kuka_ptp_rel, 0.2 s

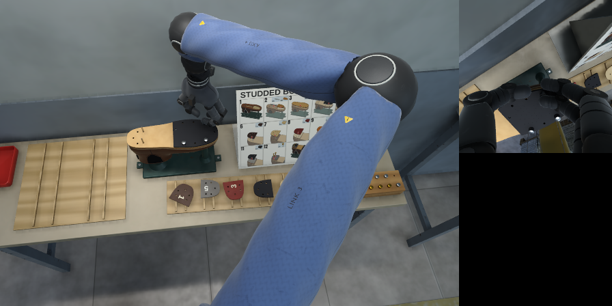R joints 108 42 -120 97 -72 11 -92, 797 -321 988, -1 0 -100, -57 -82 1, 14, tips 0 -19 159, 15 18 160, -15 17 155. Torso joints 757. Base. Camera 197 -319 1898, 45 -7 -89, -12 -99 2

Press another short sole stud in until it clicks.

PTP_REL {A1 1.43, A2 0.25, A3 -1.00, A4 0.60, A5 0.06, A6 0.51, A7 0.42}
GRIP(19.6)
SET_middle({middle_x 0.0, middle_y 1.1, middle_z 2.3})
